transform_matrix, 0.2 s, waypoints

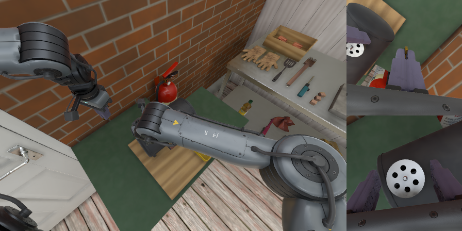R 420 267 243, 32 44 -84, 80 -60 0, 77. L 360 380 343, 0 0 -100, -10 99 0, 3. Base. Camera 221 30 796, 47 23 -85, 44 -90 0
right matrix: 0.499 0.804 0.325 0.420 0.673 -0.595 0.439 0.267 0.546 0.000 -0.838 0.243; gripper: 0.077
left matrix: -0.995 -0.102 0.000 0.360 -0.102 0.995 0.004 0.380 -0.001 0.003 -1.000 0.343; gripper: 0.003
base: 0.000 0.000 0.000

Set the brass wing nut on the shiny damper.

right matrix: 0.509 0.794 0.332 0.415 0.663 -0.608 0.436 0.222 0.548 -0.001 -0.836 0.282
left matrix: -0.995 -0.102 0.002 0.360 -0.102 0.995 -0.003 0.380 -0.002 -0.004 -1.000 0.343; gripper: 0.000
base: -0.001 0.000 0.000
